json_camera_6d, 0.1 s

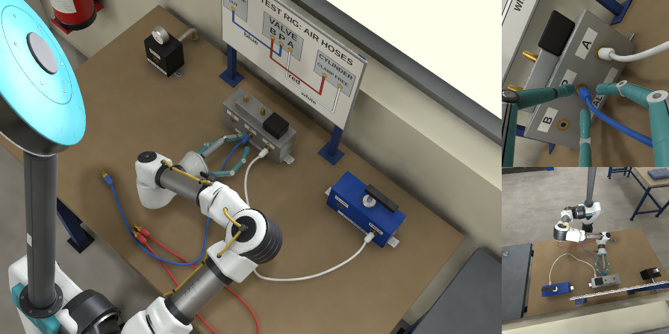R -26 -70 1725, 74 -44 51, -21 57 79, 34, tips 0 -23 200, 21 12 200, -20 12 200. Base. Camera 1556, 3 -46 -89
{"arm": {"position": [-0.026, -0.070, 1.725], "rotation": [0.638, 0.695, -0.332, -0.209, 0.571, 0.794], "gripper": 0.034, "thumb": [0.000, -0.023, 0.200], "index": [0.021, 0.012, 0.200], "middle": [-0.020, 0.012, 0.200]}, "base": [0.000, 0.000, 0.000]}

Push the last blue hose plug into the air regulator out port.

{"arm": {"position": [-0.036, -0.068, 1.707], "rotation": [0.665, 0.671, -0.327, -0.241, 0.608, 0.756], "gripper": 0.034, "thumb": [0.000, -0.023, 0.200], "index": [0.021, 0.012, 0.200], "middle": [-0.020, 0.012, 0.200]}, "base": [0.000, 0.000, 0.000]}
